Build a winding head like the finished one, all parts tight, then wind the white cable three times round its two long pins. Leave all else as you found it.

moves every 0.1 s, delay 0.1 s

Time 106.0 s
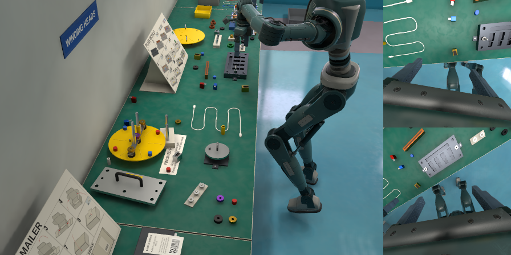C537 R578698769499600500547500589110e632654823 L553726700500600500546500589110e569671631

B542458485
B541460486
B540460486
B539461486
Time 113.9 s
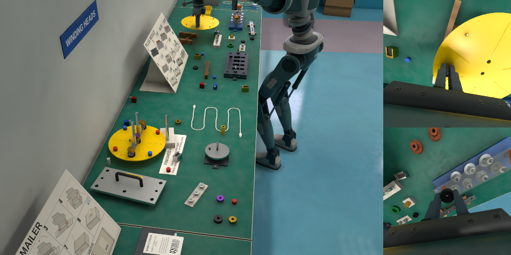C537 R568756908500600500544500590029e637684932 L507759843499600499524501597008e525680774

R554501522500505500500 L549493525501520499500
R554501522500505499500 L550493525501520499500
R552500522500505499500e554498507 L548493525501520499500
R553501522500505499500e556498503 L549494525501521499500
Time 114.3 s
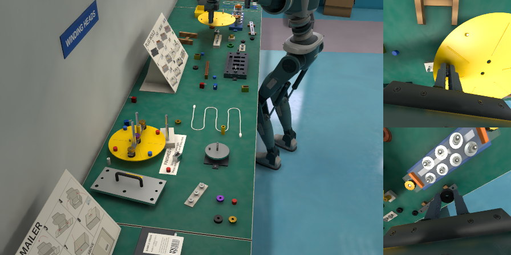C537 R593756918500600500551500586029e666683939 L530756855499600499554501584008e527677785

R554501523500505500500 L550494526501521499500
R553500522500505500500 L549493525501520499500
R552500522500505500500 L548493524501520499500
R553501522500505499500 L549493525502520499500
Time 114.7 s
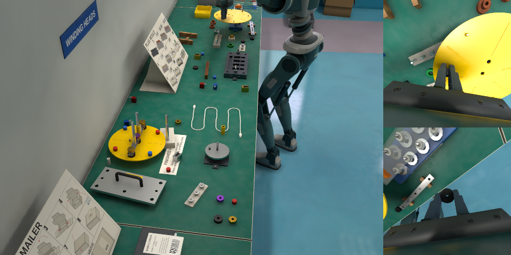C537 R616756927499600500557501582029e691685937 L551754865499600499577502564008e531676798

R550503521500504499500 L548494524501520499500
R541510517500504500500 L543494522501518498500
R529516512500503500500 L535495518501514498500e514499524
R515512506 L519497510501508499500e508498513
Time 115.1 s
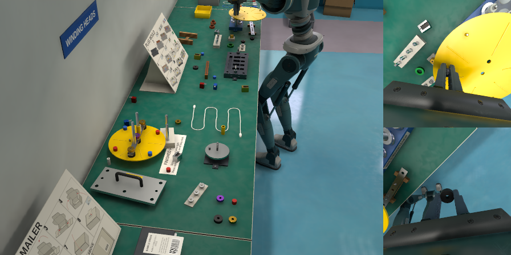C537 R635759935499600500562501578029e709689930 L570752874499600499591501541008e537676811

R505505502 Le502499503
L500498500
hold
L500498500501500498500
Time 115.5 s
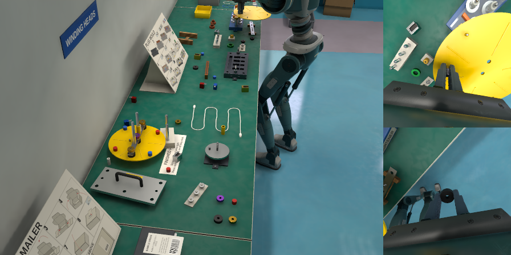C537 R637761936500600500563500578029e710689929 L573752876499600500593501536008e538676813

hold
B500501501
B499503502
B498507505
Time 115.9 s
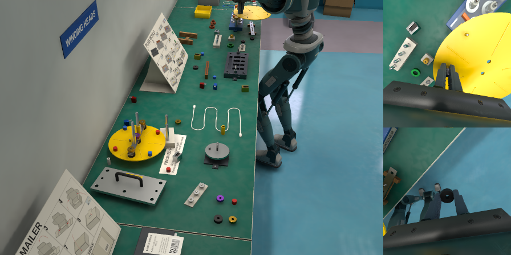C537 R637761936500600500562500578029e710689929 L573752876499600500593501536008e538676812

B496510508
B495514511
L501499500501500498500 B494517513
B493521516
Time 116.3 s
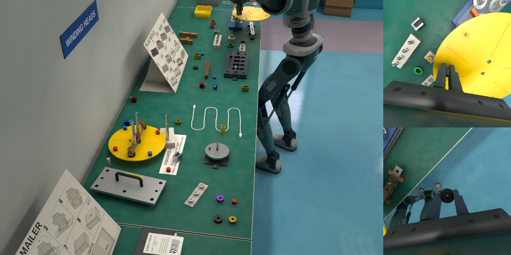C537 R633761932500600500561500579029e706689927 L570752870499600500592501538008e537676806

L500498500 B492524519
B491527521
B490529522
B489531524
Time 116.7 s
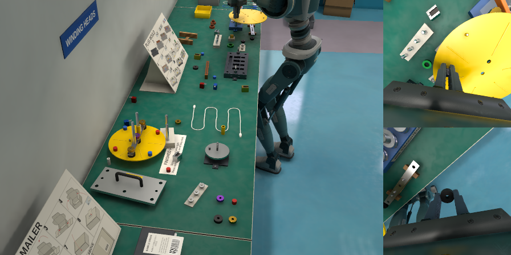C537 R624761921500600500557500582029e696689920 L564752856500600500590500543008e534676790

B488533526
B487535528
B487537529
B486538530
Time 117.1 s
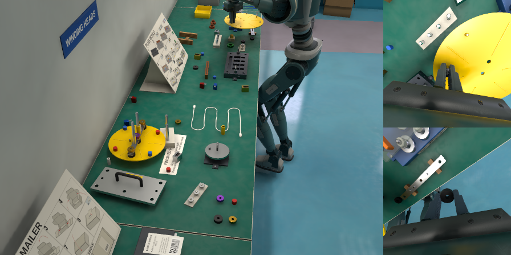C537 R609761903500600500549500587029e680689906 L555752833500600500586500551008e531676761

B486540531
B486540531
B486541532
B485540532
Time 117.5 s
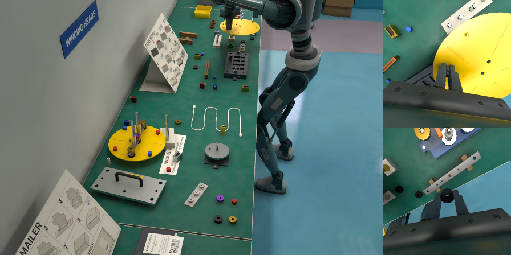C537 R596761882500600500541500591029e666689892 L549752808500600500581500558008e530676734

B485540532
B486539530
B487538529
B487537529
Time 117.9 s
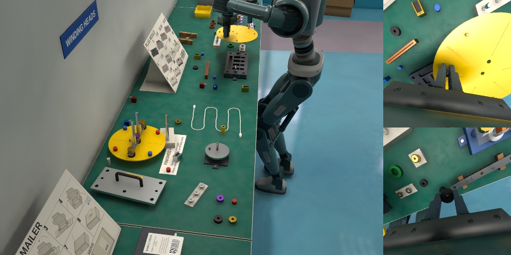C537 R585761860500600500533500594029e654689877 L544752782500600500576500565008e533676707

B487535528
B488533526
B489531524
B490529522
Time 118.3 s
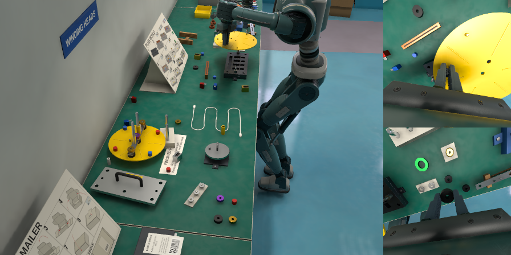C537 R576761840500600500525500597029e644689862 L542752759500600500570500571008e537676684

B491526520
B492523518
B493520516
B495517513
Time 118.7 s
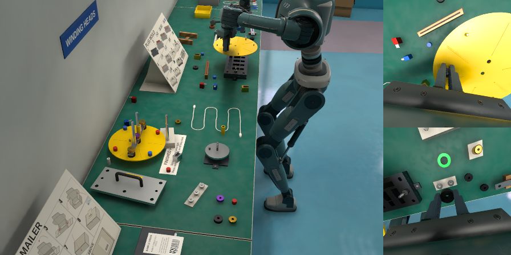C537 R571761825500600500520500598029e638689852 L542752742500600500566500575008e541676668

B496513511
B497510508
B497506505
hold
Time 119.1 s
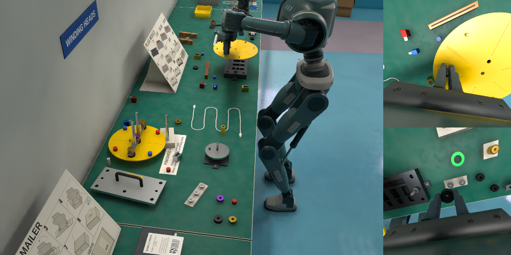C537 R569761819500600500517500599029e636689848 L542752735500600500564500577008e542676662

B500502502
B502505504
B503509506
B504512509
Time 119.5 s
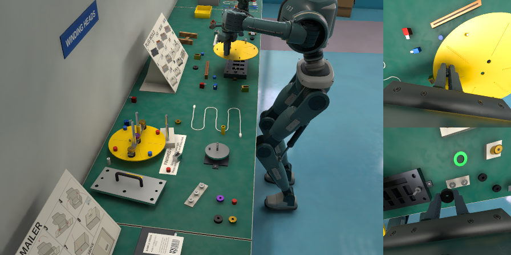C537 R568761816500600500516500599029e633689846 L542752732500600500563500578008e542676658

B505515512
B506519515
B506522518
B507526520
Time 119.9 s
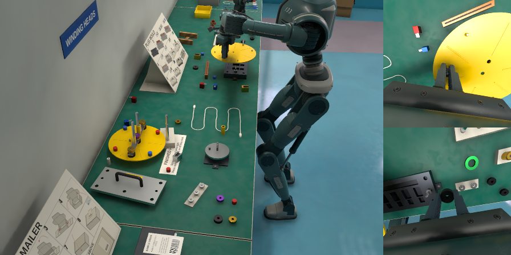C537 R561761807500600500512500599029e625689838 L538752722500600500560500580008e541676647

B508528522
B509531524
B510533526
B510535527
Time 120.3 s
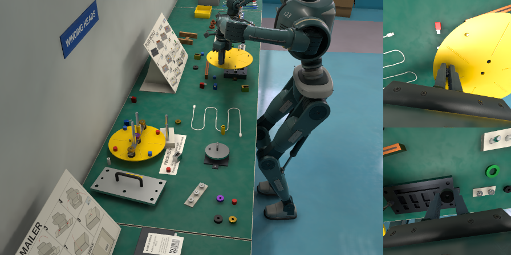C537 R550761790500600500506500600029e611689825 L532752704500600500555500584008e541676629

B511537529
B511538531
B511539532
B511540532
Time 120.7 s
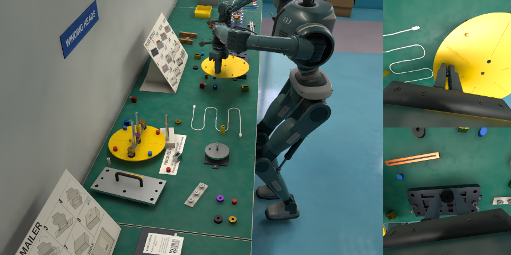C537 R539761770500600500498500600029e598689811 L528752683500600500548500588008e541676611

B512540531
B512540532
B512541532
B511541532
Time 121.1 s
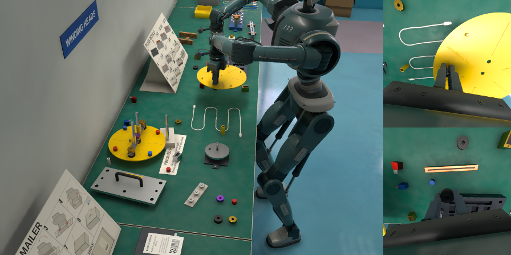C537 R525761741500600500488500599029e579689786 L523752653500600500539500592008e545676580

B511540531
B511538530
R500500501 B511537529
B510534527
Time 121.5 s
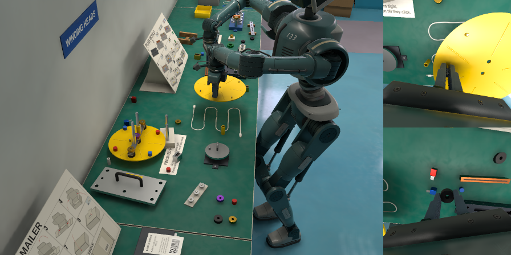C537 R516761715500600500479500598029e566689764 L523752627500600500530500595008e551676557

B509532526
B508530524
B508528522
B508525520
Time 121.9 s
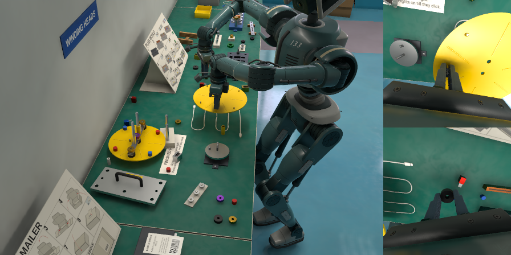C537 R511761693500600500472500596029e557689747 L524752605500600500523500597008e557676538

B507522518
B506519515
B504515512
B503512509
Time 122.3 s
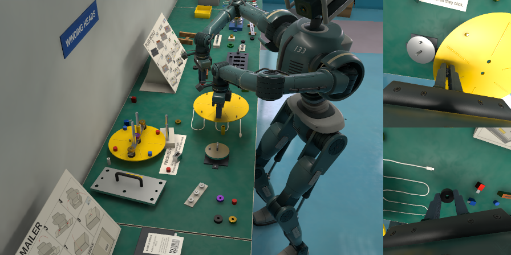C537 R508761678500600500467500594029e552689735 L525752591500600500518500598008e561676527

B502508506
B502504503
hold
L500499501
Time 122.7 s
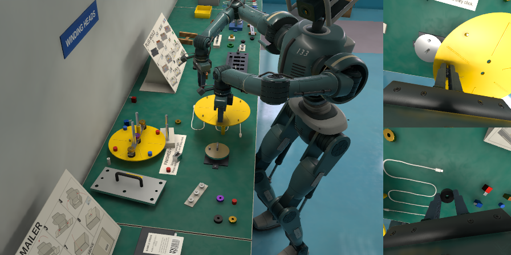C537 R508761673500600500465500594029e551689732 L526752587500600500517500599008e563676524

hold
hold
hold
hold
L498499484
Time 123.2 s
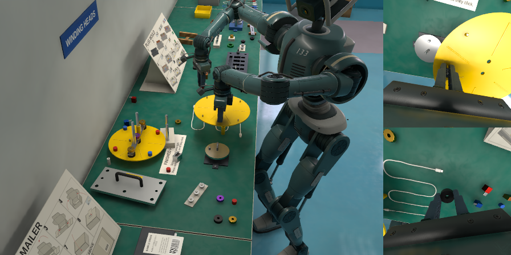C537 R507761673500600500465500594029e550689732 L526752587500600500517500599008e562676524

L496500468
L494501454
L494502452501501499500
L494502450
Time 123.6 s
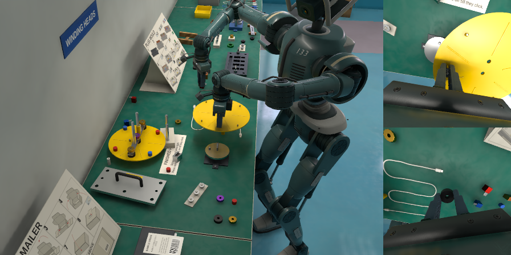C537 R507761673500600500465500594029e550689732 L524752573500600500517500599008e569677513

L494502450
L494504453502500500500
L495507460e514503484
L497512475e507504492
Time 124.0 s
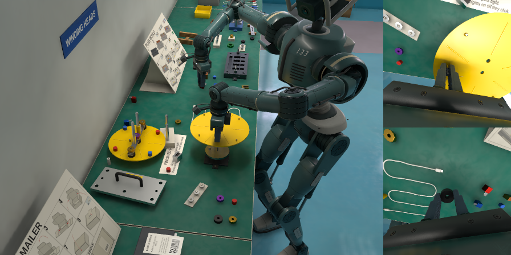C537 R507761673500600500465500594029e550689732 L521754555500600501518499598008e575679505

L498516488e501507498
L500519497e498512500
L500517500501501500500
L500510502
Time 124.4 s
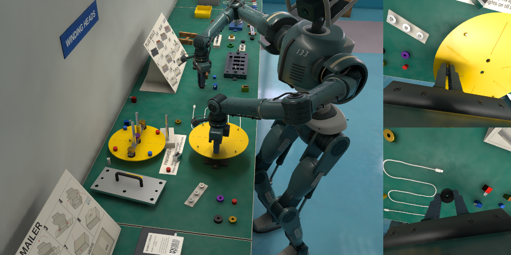C537 R507761673500600500465500594029e550689732 L520762548500600501518499598008e576683503

L501503501
hold
hold
L498499502
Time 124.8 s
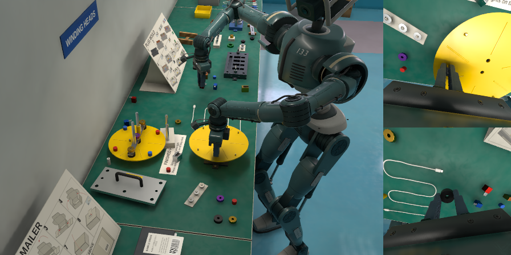C537 R507761673500600500465500594029e550689732 L520764548500600501519499598008e576683503

L497499503
L497501503
L498502503
L499502502
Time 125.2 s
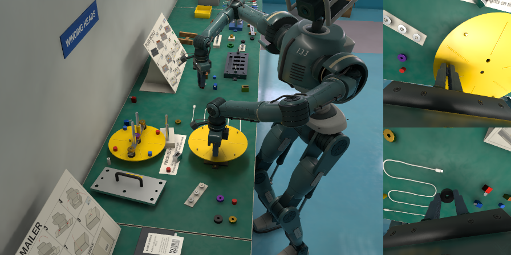C537 R507761673500600500465500594029e550689732 L519764548500600501519499598008e575684505

L500502501
L501503500
L501504500
hold
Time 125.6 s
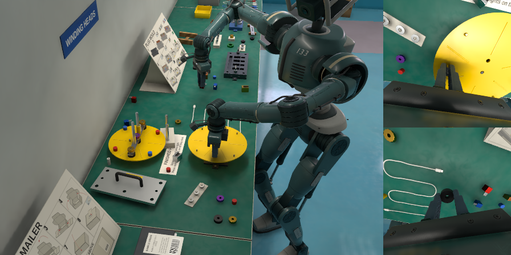C537 R507761673500600500465500594029e550689732 L519766549500600501519499598008e575685505

hold
hold
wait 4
L500507501
L500516501
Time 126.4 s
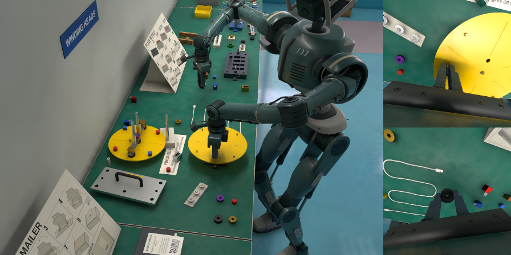C537 R507761673500600500465500594029e550689732 L519767549500600501519499598008e575685505

L501521501
L500518500
L501510501
hold
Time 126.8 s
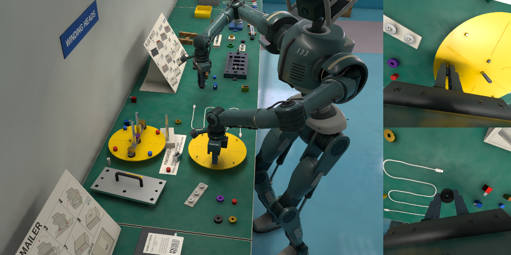C537 R507761673500600500465500594029e550689732 L519775549500600501519499598008e574689506

L500499501
hold
R501500497500499500500 L500501501500500500517
R504500484500495500500
R508501468500491500500
R510501455500487500500
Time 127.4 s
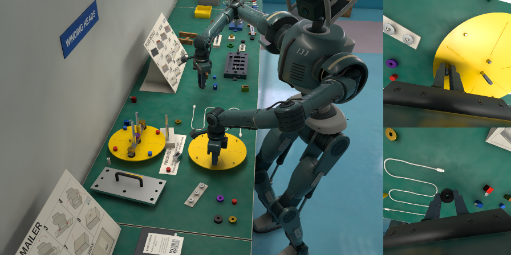C537 R508761671500600500463500593029e549689731 L519775549501600500519499598016e573690506

R512501449500485500500
R513501447500484500500
R513501447500484500500e461494459
R512500447499484500500
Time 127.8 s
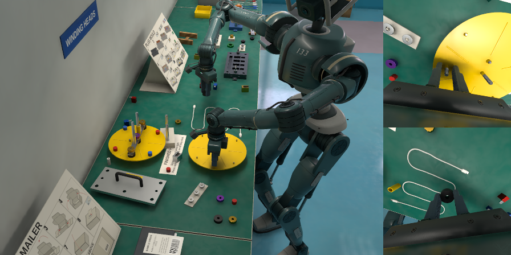C537 R513762648500600500442500582029e530687715 L519775549501600501519499598025e573690506

R512500447499485500500 L500497500
R513501447500485500500 L500484500
R512501447500484500500 L500469497500499500521
R513501447500484500500e478499446 L500468484500495500500e503489495
